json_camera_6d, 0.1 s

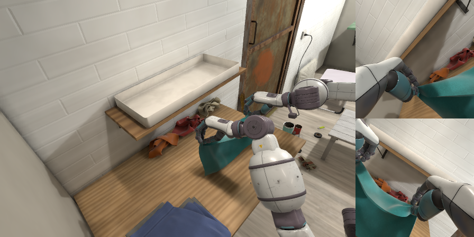R 354 -26 967, -27 54 79, -73 -65 20, 2, tips 22 51 151, 31 73 155, 5 74 154. L 114 92 844, -40 66 64, 70 67 -25, 0, tips 22 -53 151, 30 -72 155, 6 -66 152. Base. Camera 844, -11 -78 -61
{"right": {"position": [0.354, -0.026, 0.967], "rotation": [-0.627, 0.527, -0.573, -0.731, -0.653, 0.198], "gripper": 0.002, "thumb": [0.022, 0.051, 0.151], "index": [0.031, 0.073, 0.155], "middle": [0.005, 0.074, 0.154]}, "left": {"position": [0.114, 0.092, 0.844], "rotation": [0.589, -0.348, 0.730, 0.703, 0.666, -0.250], "gripper": 0.000, "thumb": [0.022, -0.053, 0.151], "index": [0.030, -0.072, 0.155], "middle": [0.006, -0.066, 0.152]}, "base": [0.000, 0.000, 0.000]}

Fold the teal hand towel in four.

{"right": {"position": [0.349, -0.023, 0.970], "rotation": [-0.628, 0.530, -0.570, -0.732, -0.650, 0.202], "gripper": 0.000, "thumb": [0.026, 0.078, 0.139], "index": [0.029, 0.052, 0.146], "middle": [0.007, 0.065, 0.150]}, "left": {"position": [0.109, 0.095, 0.848], "rotation": [0.591, -0.350, 0.727, 0.704, 0.663, -0.253], "gripper": 0.000, "thumb": [0.025, -0.079, 0.139], "index": [0.029, -0.049, 0.145], "middle": [0.006, -0.060, 0.149]}, "base": [-0.001, 0.000, -0.001]}
